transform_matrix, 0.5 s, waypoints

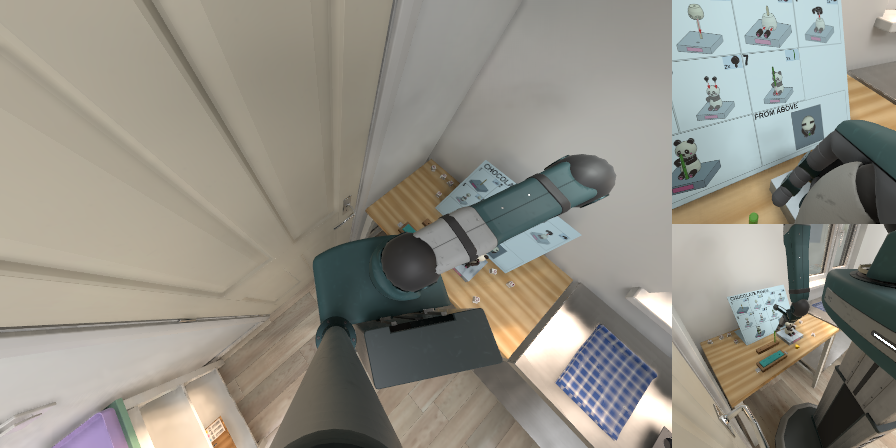R 196 -389 125, 50 -10 -86, -39 -91 -12, 11, tips 15 29 124, 15 65 126, 6 44 74. Base. Camera -4 162 1027, 36 -6 -93, -17 -98 0
matrix: 0.774 -0.393 0.497 0.196 -0.398 -0.912 -0.102 -0.389 0.493 -0.119 -0.862 0.125; gripper: 0.011; thumb: 0.015 0.029 0.124; index: 0.015 0.065 0.126; middle: 0.006 0.044 0.074
base: 0.000 0.000 0.000

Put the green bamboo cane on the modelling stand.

matrix: 0.783 -0.366 0.503 0.210 -0.374 -0.923 -0.088 -0.395 0.496 -0.119 -0.860 0.104
